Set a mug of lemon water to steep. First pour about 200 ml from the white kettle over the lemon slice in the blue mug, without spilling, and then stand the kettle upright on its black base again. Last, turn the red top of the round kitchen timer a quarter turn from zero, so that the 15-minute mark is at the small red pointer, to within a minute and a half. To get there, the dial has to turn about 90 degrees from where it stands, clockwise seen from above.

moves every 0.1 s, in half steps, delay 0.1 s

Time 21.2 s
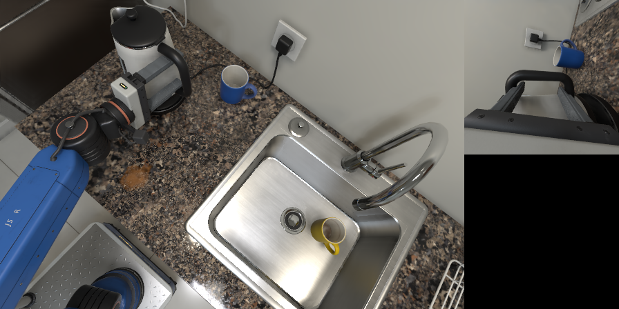C571 R483635351564514575493599487089

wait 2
R502486492
R506482485503502502500
R514476476500504500500
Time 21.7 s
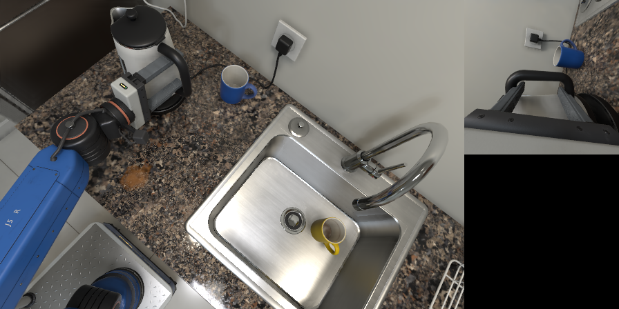C571 R483635351564514575493599487089

R520472468499506497500
R533464454497508496500
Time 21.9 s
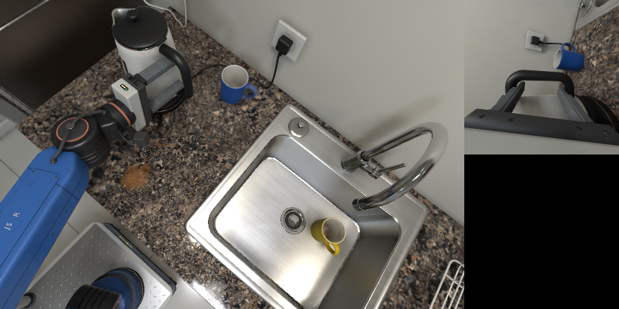C571 R484634349565515574494599486089

R542460446495510493500
R551458437492512491500
